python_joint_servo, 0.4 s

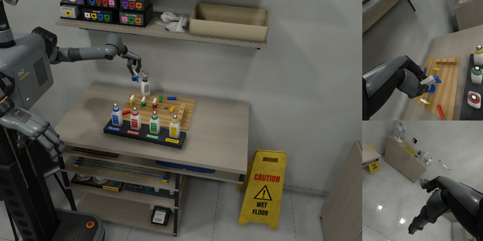R joints -32 78 67 135 92 -89 28, 391 -409 1448, 0 0 -100, 100 0 0, 96, tips 17 -13 122, 29 106 123, 6 107 125, -18 107 121. L joints -31 45 23 130 25 -80 50, 376 531 1183, -1 1 -100, -71 -70 0, 8, tips 16 -32 123, 24 -56 125, 6 -57 124, -13 -42 56. Torso joints 918. Base. Camera 858 -987 2051, -11 79 -61, 99 16 4
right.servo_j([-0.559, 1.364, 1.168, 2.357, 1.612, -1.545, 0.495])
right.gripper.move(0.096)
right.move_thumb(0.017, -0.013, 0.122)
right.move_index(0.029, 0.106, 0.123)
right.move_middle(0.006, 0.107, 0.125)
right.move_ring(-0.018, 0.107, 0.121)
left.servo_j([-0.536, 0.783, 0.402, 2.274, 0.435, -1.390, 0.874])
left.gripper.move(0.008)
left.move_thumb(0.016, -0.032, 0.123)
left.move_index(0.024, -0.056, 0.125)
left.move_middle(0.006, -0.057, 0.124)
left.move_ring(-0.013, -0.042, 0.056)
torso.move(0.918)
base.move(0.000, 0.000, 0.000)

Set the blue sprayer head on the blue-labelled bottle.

right.servo_j([-0.558, 1.364, 1.169, 2.357, 1.613, -1.546, 0.495])
left.servo_j([-0.625, 0.736, 0.411, 2.297, 0.544, -1.292, 0.731])
left.gripper.move(0.000)
left.move_thumb(0.021, -0.058, 0.113)
left.move_index(0.023, -0.041, 0.119)
left.move_middle(0.006, -0.046, 0.119)
left.move_ring(-0.013, -0.043, 0.056)
base.move(0.000, 0.000, 0.001)
